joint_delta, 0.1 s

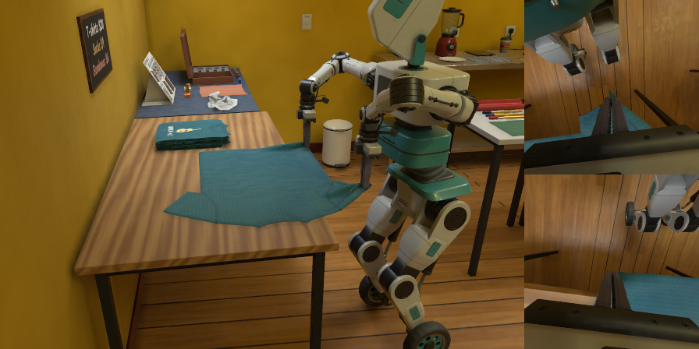R joints -25 94 14 129 -94 79 -131, 315 -373 32, 0 0 -100, 15 99 1, 4. L joints 112 23 -118 134 -89 63 -83, 273 86 36, 0 1 -100, 14 99 1, 5. Torso joints 329. Base. Camera 1034 1375 734, -25 -88 -41, -96 29 -2

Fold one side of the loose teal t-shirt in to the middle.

R501498500500500503500496 L500500500500501500500501 B502500500
